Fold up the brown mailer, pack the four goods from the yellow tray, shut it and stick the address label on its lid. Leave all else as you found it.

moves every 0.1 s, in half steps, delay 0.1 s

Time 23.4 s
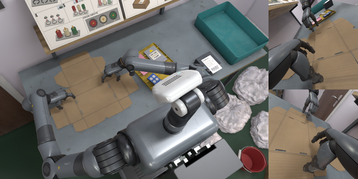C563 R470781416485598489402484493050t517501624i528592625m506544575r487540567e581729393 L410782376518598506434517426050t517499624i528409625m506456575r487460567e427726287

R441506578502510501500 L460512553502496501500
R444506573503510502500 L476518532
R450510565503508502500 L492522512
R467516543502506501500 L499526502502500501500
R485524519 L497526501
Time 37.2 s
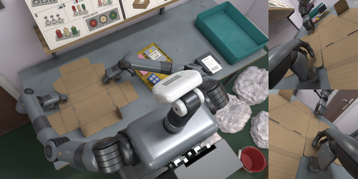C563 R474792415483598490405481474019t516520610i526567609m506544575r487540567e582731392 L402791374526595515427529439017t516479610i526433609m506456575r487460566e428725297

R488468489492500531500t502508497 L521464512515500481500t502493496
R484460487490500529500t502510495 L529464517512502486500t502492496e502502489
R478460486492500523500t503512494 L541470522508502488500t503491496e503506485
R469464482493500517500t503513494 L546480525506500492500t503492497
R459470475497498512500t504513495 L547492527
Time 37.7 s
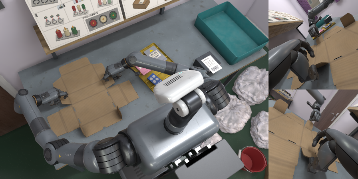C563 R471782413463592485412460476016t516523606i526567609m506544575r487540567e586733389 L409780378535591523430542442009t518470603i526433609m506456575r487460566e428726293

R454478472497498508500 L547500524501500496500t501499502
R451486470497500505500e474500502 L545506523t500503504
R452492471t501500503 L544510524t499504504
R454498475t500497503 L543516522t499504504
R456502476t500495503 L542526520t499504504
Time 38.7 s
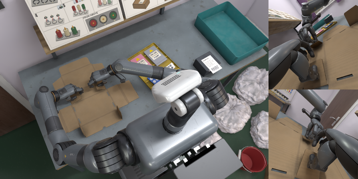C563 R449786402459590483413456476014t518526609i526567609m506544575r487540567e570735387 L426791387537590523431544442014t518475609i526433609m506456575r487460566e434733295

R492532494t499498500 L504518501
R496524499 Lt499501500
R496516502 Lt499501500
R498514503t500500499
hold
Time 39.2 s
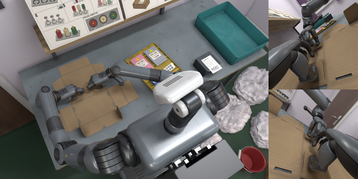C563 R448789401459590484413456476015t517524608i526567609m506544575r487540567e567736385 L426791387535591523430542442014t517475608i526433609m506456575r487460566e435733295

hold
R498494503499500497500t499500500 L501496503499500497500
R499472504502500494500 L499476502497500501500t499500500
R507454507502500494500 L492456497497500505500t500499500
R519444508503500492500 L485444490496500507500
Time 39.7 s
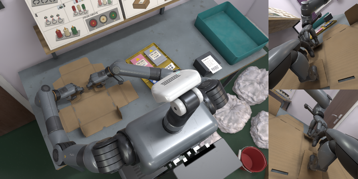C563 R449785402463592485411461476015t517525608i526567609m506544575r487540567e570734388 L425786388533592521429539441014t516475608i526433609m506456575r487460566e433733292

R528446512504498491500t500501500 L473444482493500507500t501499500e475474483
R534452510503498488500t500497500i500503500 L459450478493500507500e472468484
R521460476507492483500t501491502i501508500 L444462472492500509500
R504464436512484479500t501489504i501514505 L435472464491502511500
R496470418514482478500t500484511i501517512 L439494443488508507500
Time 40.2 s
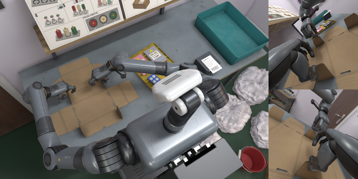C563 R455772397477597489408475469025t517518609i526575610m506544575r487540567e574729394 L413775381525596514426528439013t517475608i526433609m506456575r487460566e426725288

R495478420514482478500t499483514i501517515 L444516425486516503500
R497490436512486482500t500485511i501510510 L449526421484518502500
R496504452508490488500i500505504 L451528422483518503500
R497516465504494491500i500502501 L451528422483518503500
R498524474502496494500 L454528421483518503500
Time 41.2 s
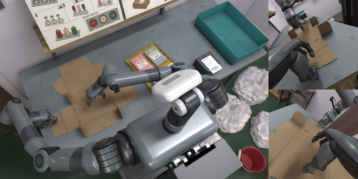C563 R454779375497600498411497455054t517498623i528593625m506544575r487540567e565729391 L392790338520597486412511454013t517475608i526433609m506456575r487460566e423720284

R498528482502498497500 L501528491
R497528483502498497500 L503526499
R499530487502500497500 L502524501
R499528490
R500530493 L503510499
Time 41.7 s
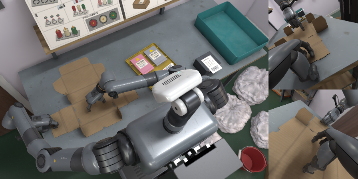C563 R454787371500600500411500454054t517498623i528593625m506544575r487540567e562731389 L392795337519597486412510454012t518474607i526433609m506456575r487460566e423721286

R498530499
R499528502 L503508502
R500516500 L511508505t499502502
R502516501i500501500 L519508511
Rt499502501i500502500 L523508513
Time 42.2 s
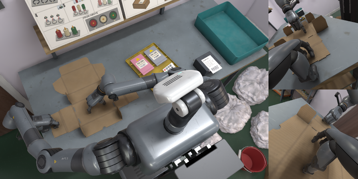C563 R453790371499600500411499454055t517497623i528593625m506544575r487540567e562732387 L394795338518597486412510454013t517475607i526433609m506456575r487460566e424721284

L521510512
L514510507
Rt499503500
Rt500501500i500501500 Lt499499501
Rt500505500i500497500m500500499r500500499
Rt500508501i500494500m500500497r500500497 L508510506
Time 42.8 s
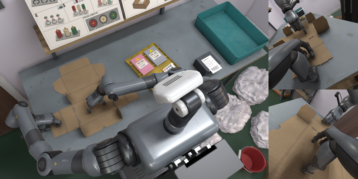C563 R453790371499600500411499454055t517497624i528592625m506544575r487540567e562732387 L396795339517597486412509454015t517476608i526433609m506456575r487460566e424722283

Rt500507501 L513512506t500498501
Ri500496501m500500497r500500497 L516512508t500497500e499500497
Rt500506501i500498501m500500497r500500497 Lt500496500
Rt500505501i500499501m500500497 Lt500494499
Rt500504501m500500499
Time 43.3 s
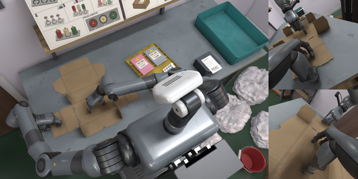C563 R453790371499600500411499454054t517497624i528591626m506544570r487540562e562732387 L396795339517598486412509453017t517478609i526433609m506456575r487460566e424721282

Rt500505501i500499500 Lt500493499
Rt500508501i500495500r500501500 L513512506t500492498
Rt500511501i499493500m500500497r500501498 L511508505503502492500t500491498
Rr500500497 L511504505505502489500t500490498
Rt500510501i499494501r500500497 L510494507507500483500
Rt500507501i500496501m500500497r500501498 L510486507510500478500t501489497
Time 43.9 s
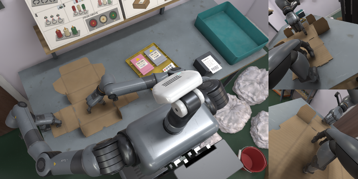C563 R453790371499600500411499454053t517498624i528591625m506544567r487541559e562732387 L397794339523597489413515454018t516479609i526433609m506456575r487460566e424721283

Rt500505500i500498500m500501499 L512476511511500476500t502488496
Rt500504500i500499500r500500501 L516470513513502477500
Rm500500502r500500502 L518468512511502481500
Ri500501500m500499503r500499503 L522472514507500486500
Rt500502501m500499503 L526478515505500489500t501490498
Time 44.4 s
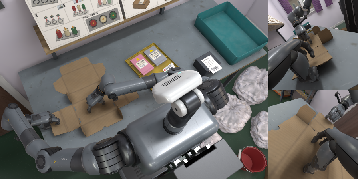C563 R453790371499600500411499454052t516499623i527590625m506544567r487542560e562732387 L399786340538592497417533456015t517477607i526433609m506456575r487460566e423720285

Ri500502500m500500503r500499502 L529482517503502492500
Rm500500503r500500502 L533486519502502494500
Rt500501500i500503500r500500502 L533492519
Rm500500502r500500502 L517494511t500497500
R503518502r500500502 L503498502t500499500
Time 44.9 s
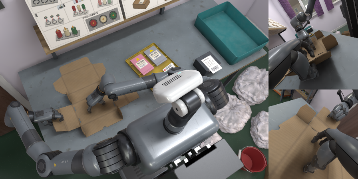C563 R453790371500600500411500454051t516500624i528591625m506544571r487541563e562732387 L405782344541591498417537457008t518469606i526433609m506456575r487460567e424722282

Rm500500501 Lt500501500
Rm500500501
R503518502 L499502497t500502501
Rm500500501r500500501 L496504473502498501500t500502501
L495510449506496502500t500502501
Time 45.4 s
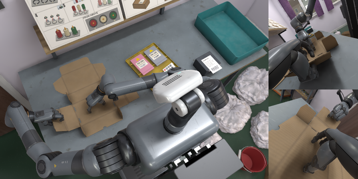C563 R453790371499600500411499454051t517499624i528590626m506544573r487541565e562732387 L405782341542591499418537457011t517472607i526433609m506456575r487460567e424722279

L510516435508496503500t500502501
L524518427507498504500
L540518418505498503500t500501500
L555516417504498501500e532484394
L571504444506498499500
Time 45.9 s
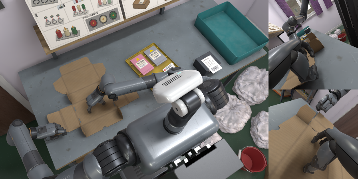C563 R453790371499600500411499454052t516499624i527590626m506544573r487541565e562732387 L413786321538592506418537457013t517474608i526433609m506456575r487460567e431721254

R503518502 L582492478507498497500
L584488496507498497500
L581490501505498496500
L574494504505498496500
L569498508505498496500
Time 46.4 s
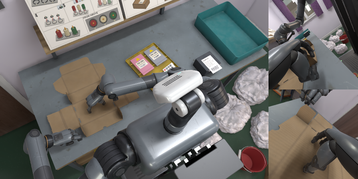C563 R453790371499600500411499454052t517499624i528590626m506544573r487541565e562732387 L436783318539591512419540457013t517474608i526433609m506456575r487460567e440718238

L560504514506498499500
L552510520506498499500
L548514522505500496500
L545514523505500496500
L525510517
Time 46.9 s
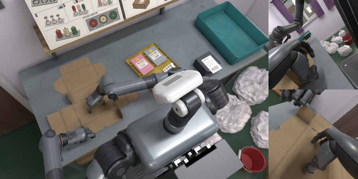C563 R453790371499600500411499454051t517499624i528590626m506544573r487541565e562732387 L451785323540590517420544458013t517474608i526433609m506456575r487460566e445722235

hold
hold
hold
L490500515e488500511
L484498528
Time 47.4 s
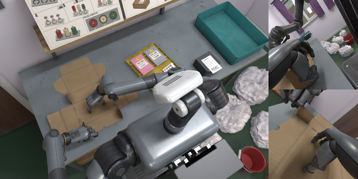C563 R453790371499600500411499454051t516499624i528591626m506544573r487541565e562732387 L451785324541590517420544459013t517474608i526433609m506456575r487459566e445722236

L481498528
L482498527r500501501
L482496524
L482492524r500502501
L482488527r500502501
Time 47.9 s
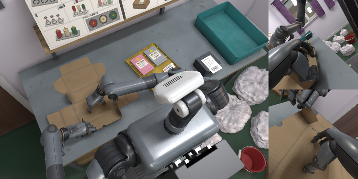C563 R453790371499600500411499454052t516499624i528591626m506544573r487541565e561732387 L448781330539590518420543459013t517474608i526433609m506456575r487459566e442723239

L482482531
L478478536
L478480541r500499500
L478486543t495502500
L476492547
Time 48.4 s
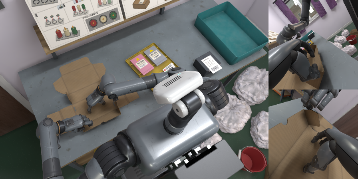C563 R453790371499600500411499454052t516499624i528591626m506544573r487541565e562732387 L444776337540590517420544458011t521473607i526433609m506456575r487460567e438724244

L475498546t494503501
L475504546t494504502
L478510541
L481514536t496505503
L485518531
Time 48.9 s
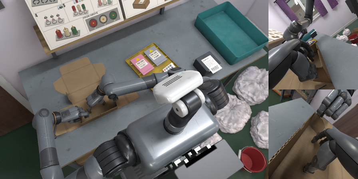C563 R453790371499600500411499454052t516499624i528591626m506544573r487541565e562732387 L438776349540590517420544458010t516472606i526433609m506456575r487460567e434727257

L487518527t498506503
L492516516t499507503
Lt498508504
Lt498509505
L499514502t499509505
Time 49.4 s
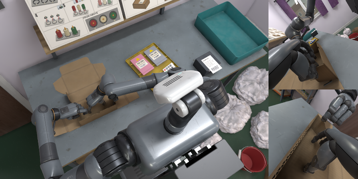C563 R453790371499600500411499454052t516500624i528591625m506544573r487541565e561732387 L437776352540590517420543458010t516472605i526433609m506456575r487460567e433728260

L500508500t499510505
L505480489e496486481
L506452487501498498500t499510504
L487454523508496503500t500506502
L464476565514492507500t501499500
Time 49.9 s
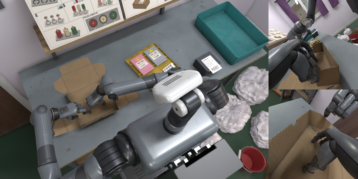C563 R453790371499600500411499454052t516499624i528591626m506544573r487541565e562732387 L436769352538590520420543458020t515482610i526433609m506456575r487460567e432725258

L451492592517490507500t502494498
L449498598519490508500t501493497
L448498600519490510500
L448502597518490509500e489502579
L450510594514492507500
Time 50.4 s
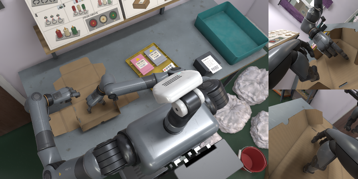C563 R453790371499600500411499454052t516499624i528591626m506544573r487541565e562732387 L423767379529588538421544458014t517475608i526433609m506456575r487460567e429728278

L452520586510494507500
L458532578
L465544563
L478552541
L488558518
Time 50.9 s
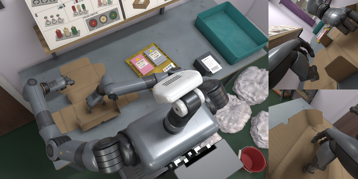C563 R453790371499600500411499454052t516499624i528591626m506544573r487541565e562732387 L413776397527587542421545459014t517475608i526433609m506456575r487460567e429726301

L493562503
L498558499
L500536500
hold
L497504501
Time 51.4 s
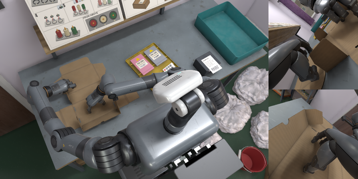C563 R453790371499600500411499454052t516499624i528591626m506544573r487541565e562732387 L413787397526587542421544459014t517475608i526433609m506456575r487460567e432726307

hold
L498502499
L503500492
L508498484
L510496481
L507492483
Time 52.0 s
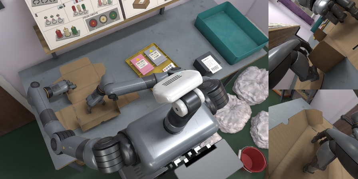C563 R453790371499600500411499454052t516499624i528591626m506544573r487541565e562732387 L414787394526587542420544458014t517475608i526433609m506456575r487460567e432728301

L507488486
L509482482t503499500
L511476476t504499499e492502454
R503518502 L513474470
L514476464t505499499
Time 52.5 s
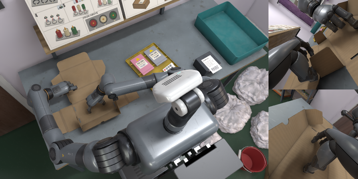C563 R453790371500600500411499454052t516499624i528591626m506544573r487541565e562732387 L417781390525587542420543459014t514475607i526433609m506456575r487460567e430729291

L519478460t506499500
L523484455
L525490452
L524500453t505501501
L522508457t505501501
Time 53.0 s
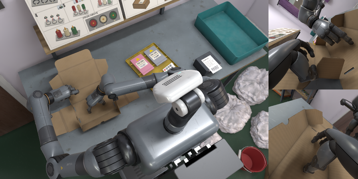C563 R453790371499600500411499454052t516499624i528591626m506544573r487541565e561732387 L422775379525587543420543459011t517473607i526433609m506456575r487460567e431731276

L520514463
R503518502 L517516468t503503502
L512520472
L510522478t502504502
L506520487t501505502
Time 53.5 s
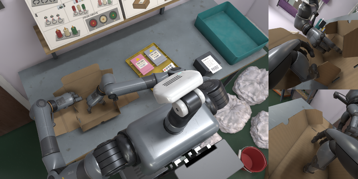C563 R453790371499600500411499454052t516499624i528591626m506544573r487541565e561732387 L427776371525587543420543458011t519472606i526433609m506456575r487460567e434731267

Lr500500499
Lt502506503
hold
R503510502 Lt502507504
R503474502498502499500
R506434502494506498500t501502500i500496500m500500501e512482522 Lt501508504
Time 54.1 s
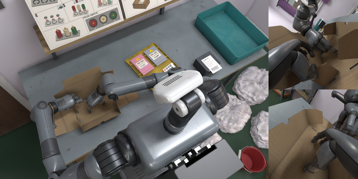C563 R454788371500600500411500455052t516500624i528592625m506544573r487541565e562732388 L427776369525587543420543458010t518472606i526433609m506456575r487460566e434731266

R512418503483520496500t501513501i499485500m500500499r500500499 Lt501509504
R521430502471534493500t501526500i498473498m500500497r500500497
R521452502471534493500t500500498i500501498m500500501r500499502 Lt501509504r500500501
R511478502t500491499i501511499 L498516499t501510504
Rt500486498i502516499
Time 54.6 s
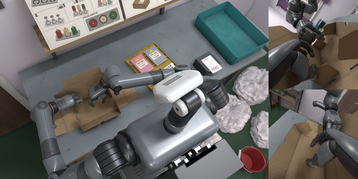C563 R458772370501598482403497475037t517509624i527583624m506543573r487540566e569731390 L428776369525587542420543458012t518473607i526433609m506456575r487460567e434731266

R497502501498500499500r500500501 Lt501509503
Rm500500501
L499502502500500500500
Lt501509502
Lt501506501
